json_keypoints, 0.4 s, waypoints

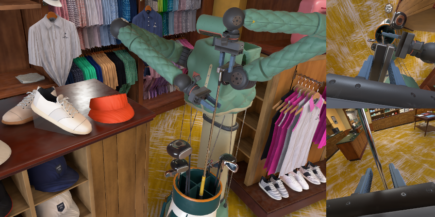R 501 385 1419, -10 95 -28, 99 10 0, 40. L 478 391 1604, 0 0 -100, 11 -99 0, 36. Camera 1481 1075 1996, -61 -65 -46, -74 67 5
{"right": {"points": [512.4, 270.3, 1452.5, 470.8, 381.7, 1418.6, 530.7, 387.8, 1418.6]}, "left": {"points": [477.2, 391.8, 1724.0, 480.6, 363.9, 1604.1, 474.6, 419.1, 1604.0]}}

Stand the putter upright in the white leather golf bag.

{"right": {"points": [527.3, 126.8, 1494.7, 485.6, 238.2, 1460.8, 545.5, 244.4, 1460.8]}, "left": {"points": [473.9, 371.7, 1576.7, 478.0, 351.6, 1456.3, 470.6, 396.5, 1457.2]}}
